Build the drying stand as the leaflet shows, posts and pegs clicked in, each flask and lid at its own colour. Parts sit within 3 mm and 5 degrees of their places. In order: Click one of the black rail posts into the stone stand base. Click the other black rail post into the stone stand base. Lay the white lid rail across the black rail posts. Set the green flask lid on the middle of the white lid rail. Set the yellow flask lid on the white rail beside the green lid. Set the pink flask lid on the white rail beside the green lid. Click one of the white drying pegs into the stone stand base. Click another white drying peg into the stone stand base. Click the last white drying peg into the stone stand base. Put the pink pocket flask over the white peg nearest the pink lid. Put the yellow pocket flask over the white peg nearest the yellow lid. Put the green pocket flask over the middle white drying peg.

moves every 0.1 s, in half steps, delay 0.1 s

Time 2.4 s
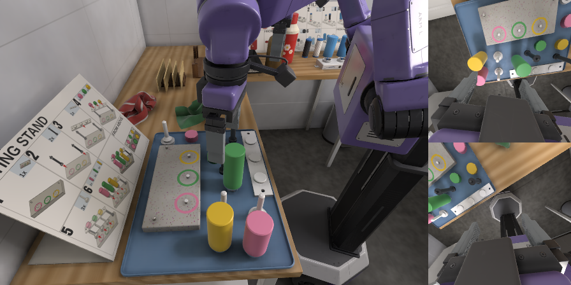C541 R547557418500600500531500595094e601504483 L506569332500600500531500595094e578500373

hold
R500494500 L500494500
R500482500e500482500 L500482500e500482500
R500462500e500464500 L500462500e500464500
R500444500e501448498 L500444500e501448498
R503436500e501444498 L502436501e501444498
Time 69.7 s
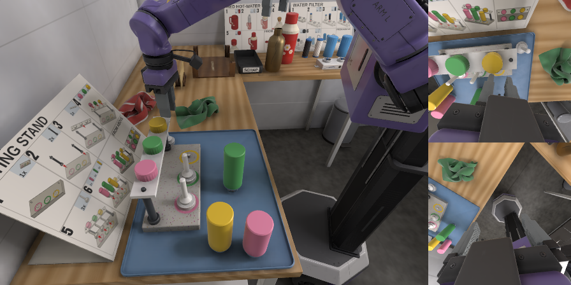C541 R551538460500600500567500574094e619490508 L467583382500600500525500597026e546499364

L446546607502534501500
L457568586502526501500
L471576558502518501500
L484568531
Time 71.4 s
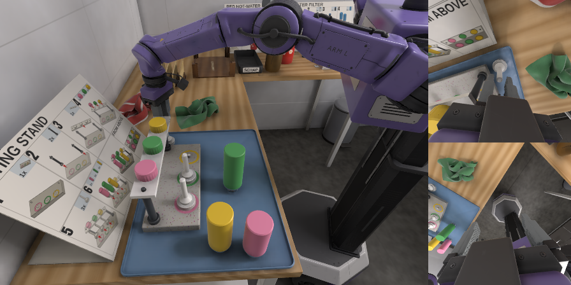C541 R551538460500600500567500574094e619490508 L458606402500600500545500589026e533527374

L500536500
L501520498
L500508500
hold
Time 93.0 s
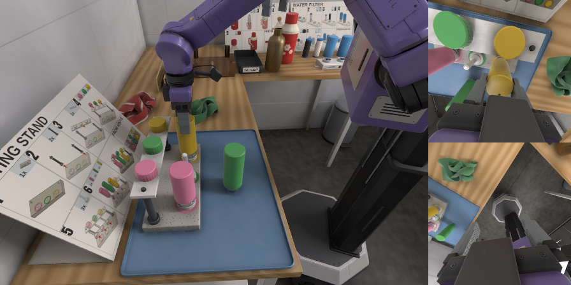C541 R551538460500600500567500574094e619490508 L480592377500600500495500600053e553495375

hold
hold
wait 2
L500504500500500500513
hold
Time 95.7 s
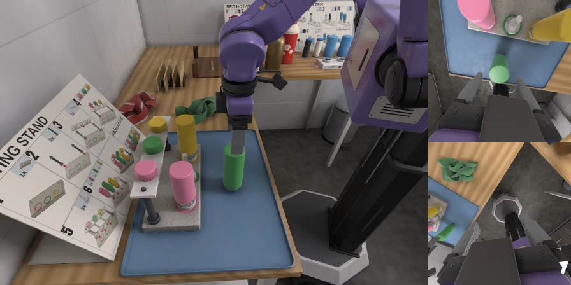C541 R551538460500600500567500574094e619490508 L513586352500600500495500600074e578478365

hold
hold
hold
L501518498
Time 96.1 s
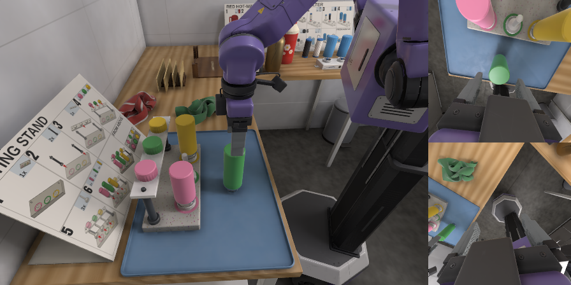C541 R551538460500600500567500574094e619490508 L513586352500600500495500600074e577478365

L503536500
L503554500
L500558500e461518505
L500550500e464516505
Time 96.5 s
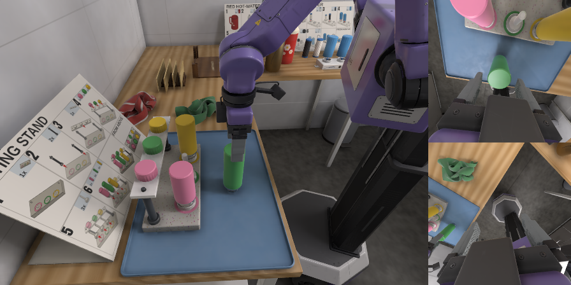C541 R551538460500600500567500574094e619490508 L513592352500600500495500600074e574479365

L500538500e474512505
L500520500e486506499
hold
hold
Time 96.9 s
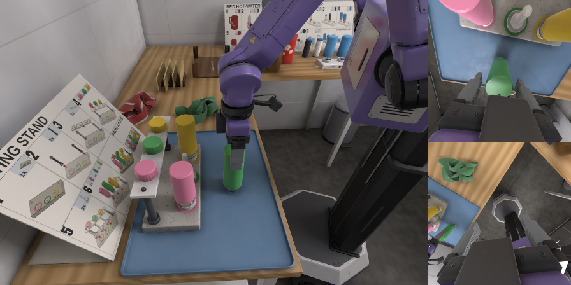C541 R551538460500600500567500574094e619490508 L513598352500600500495500600074e569482365

L501500498500500500460
L500500500500500500460
L500500500500500500460
L500500500500500500490
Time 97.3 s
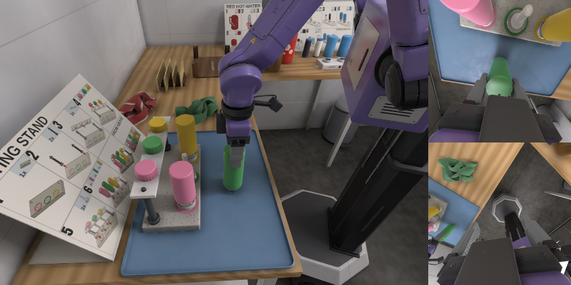C541 R551538460500600500567500574094e619490508 L513598352500600500495500600053e569482365

L500496500500500500490
L500480500500500500490
L497458500
L489426502
L478400503
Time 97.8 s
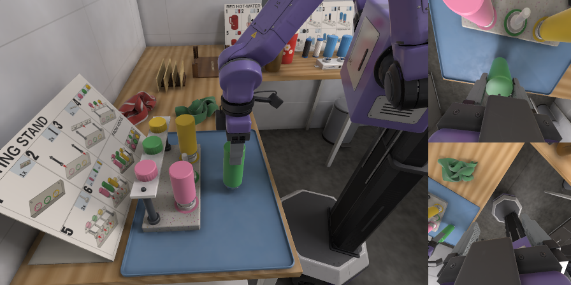C541 R550538460500600500567500574094e619490508 L513595352500600500495500600054e570481366

L459388504
L442388506
L423398509
L410408509
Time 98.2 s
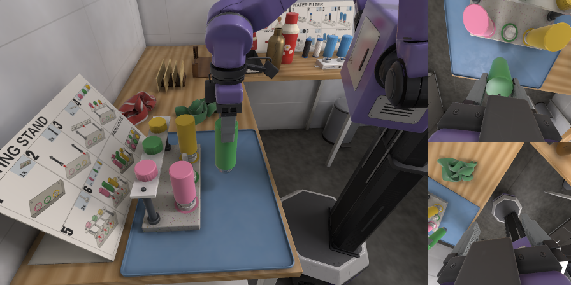C541 R551538460500600500567500574094e619490508 L506577353500600500495500600054e577478365

L402418510
L400426509
L410448509
L424472507
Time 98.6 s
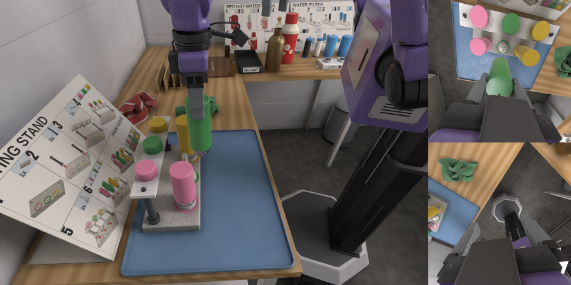C541 R551538460500600500567500574094e619490508 L490563355500600500495500600054e570481363

L451502505
L472520504
L490526503e484512511
L499524502
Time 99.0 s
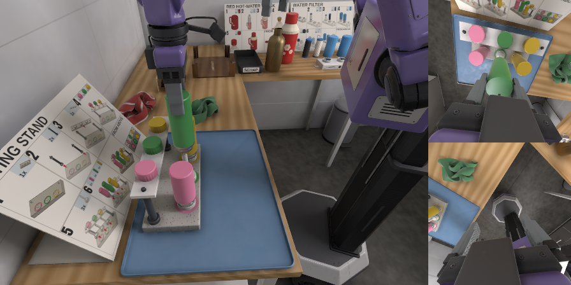C541 R550538460500600500567500574094e619490508 L481563355500600500495500600054e562484362

hold
L500508500
hold
hold
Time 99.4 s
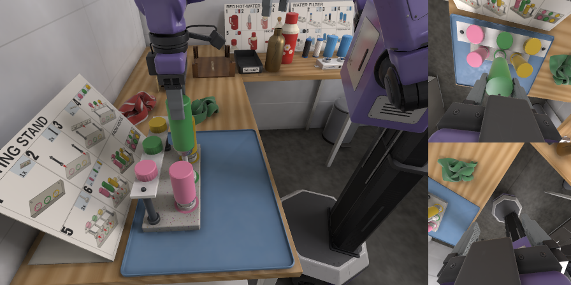C541 R551538460500600500567500574094e619490508 L481565356500600500495500600054e561485363

hold
L500510500
L498526499
L498548499
L498562499
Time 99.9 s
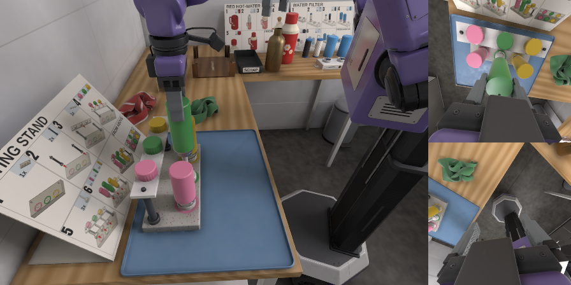C541 R551538460500600500567500574094e619490508 L481567355500600500495500600054e560486363

L500574500
L500576500
L502570501
L502556501
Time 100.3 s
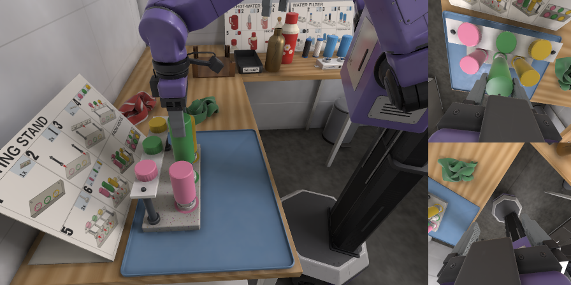C541 R550538460500600500567500574094e619490508 L481579355500600500495500600054e557489364

L502542501
L500530500
L500522500
L501514498
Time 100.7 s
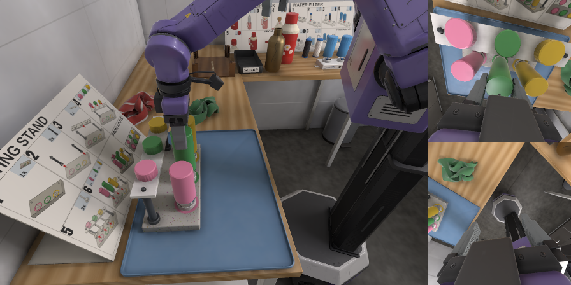C541 R551538460500600500567500574094e619490508 L481587355500600500495500600054e554491364

L500508500
hold
hold
hold
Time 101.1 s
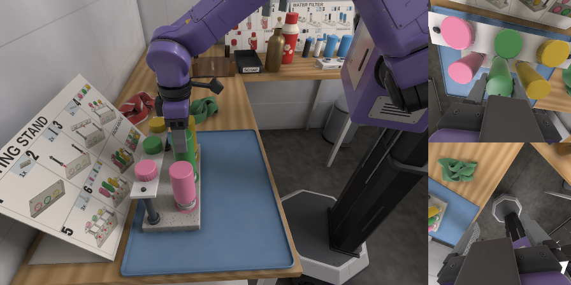C541 R551538460500600500567500574094e619490508 L481589355500600500495500600054e553492364

hold
L500502500500500500513
hold
hold
hold
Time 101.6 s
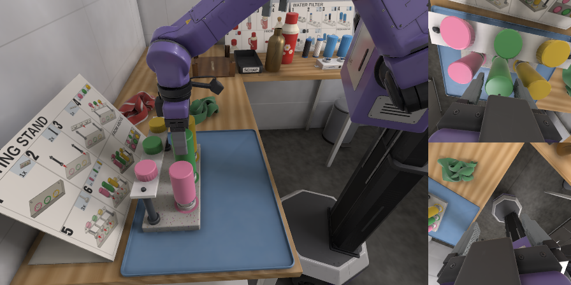C541 R551538460500600500567500574094e619490508 L481589355500600500495500600067e553492364

L501488498
L501470498
L500440500
L500412500
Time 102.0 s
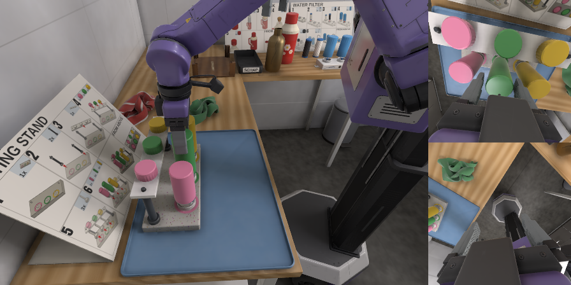C541 R551538460500600500567500574094e619490508 L481588355500600500495500600067e553491364

L509400502500500500528
L523408500e546468502
L553432500
L586456500
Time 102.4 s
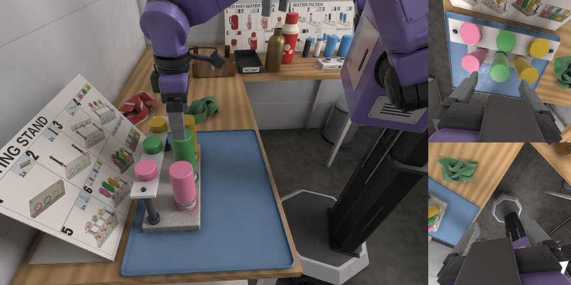C541 R551538460500600500567500574094e619490508 L482573355499600500495500600094e560486363

L613474500
L626486500
L616494500
L593500500e576484525
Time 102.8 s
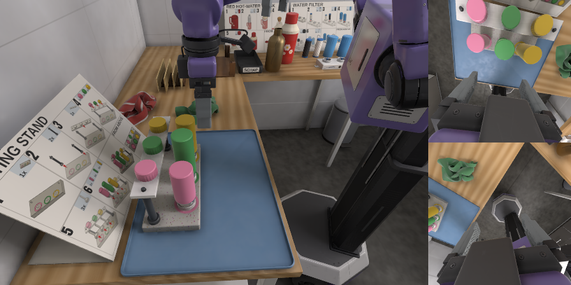C541 R551538460500600500567500574094e619490508 L498567355499600500495500600094e575479365

L561502499e549498532
Le524504528
hold
hold
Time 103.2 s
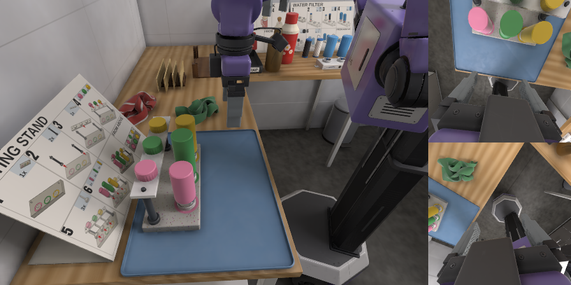C541 R551538460500600500567500574094e619490508 L510567355499600500495500600094e586477370

hold
hold
hold
hold
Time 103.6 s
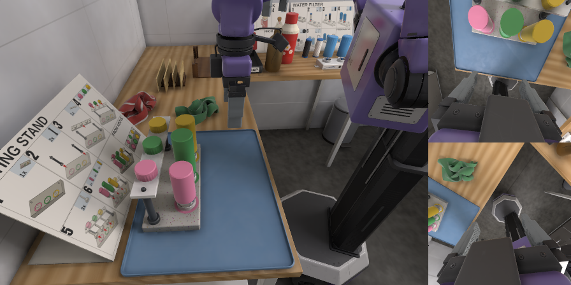C541 R551538460500600500567500574094e619490508 L511567355500600500495500600094e586477370

hold
hold
hold
hold
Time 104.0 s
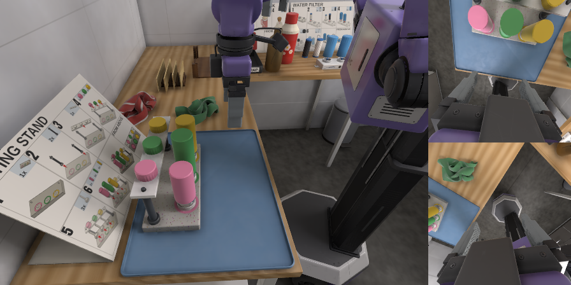C541 R551538460500600500567500574094e619490508 L510567355500600500495500600094e586477370

hold
hold
hold
hold
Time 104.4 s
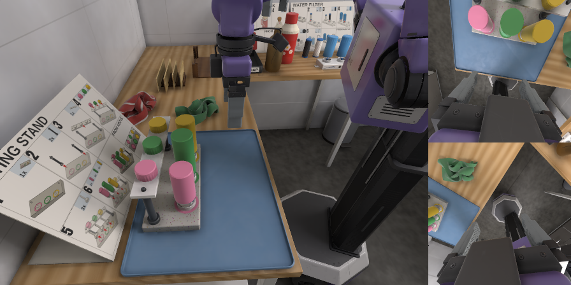C541 R551538460500600500567500574094e619490508 L510567355500600500495500600094e586477370

done
